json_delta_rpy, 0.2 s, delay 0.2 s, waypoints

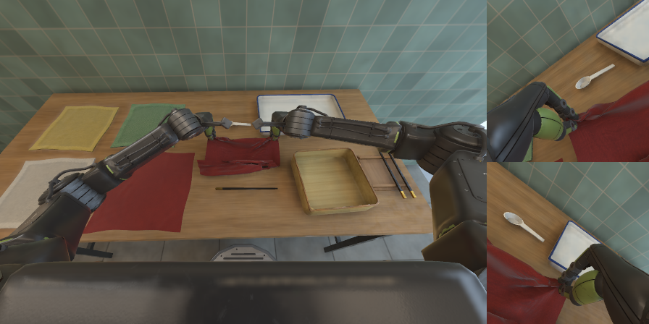R 539 -115 77, 11 6 -99, 99 1 11, 0, tips 13 34 125, 23 46 124, 8 48 125, -10 43 56, -22 42 51. L 540 120 75, 10 -7 -99, -99 -1 -10, 0, tips 15 -37 125, 24 -48 125, 7 -49 125, -10 -43 56, -22 -42 51. Base. Head 0 57. Camera 93 0 584, 54 0 -84, 0 -100 0

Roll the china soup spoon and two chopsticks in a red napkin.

{"right": {"position": {"x": 29.8, "y": 3.9, "z": -1.1}, "rotation": {"roll": 0.1, "pitch": 0.4, "yaw": 0.0}, "thumb": {"thumb_x": 3.4, "thumb_y": 21.7, "thumb_z": -7.7}, "index": {"index_x": -2.1, "index_y": -6.9, "index_z": -3.1}, "middle": {"middle_x": -3.0, "middle_y": -9.3, "middle_z": -5.4}, "ring": {"ring_x": -0.3, "ring_y": -0.2, "ring_z": 0.0}, "little": {"little_x": 0.4, "little_y": 0.0, "little_z": 0.0}}, "left": {"position": {"x": 29.8, "y": 3.7, "z": -2.2}, "rotation": {"roll": 0.0, "pitch": 0.5, "yaw": 0.1}, "thumb": {"thumb_x": 2.1, "thumb_y": -20.7, "thumb_z": -7.8}, "index": {"index_x": -3.7, "index_y": 8.4, "index_z": -3.8}, "middle": {"middle_x": -1.7, "middle_y": 8.8, "middle_z": -4.8}, "ring": {"ring_x": -0.1, "ring_y": -0.2, "ring_z": -0.2}, "little": {"little_x": 0.4, "little_y": 0.0, "little_z": 0.0}}, "base": {"forward": -0.2, "left": -0.3, "turn_left": 0.0}, "head": {"pan": -0.5, "tilt": -0.1}}
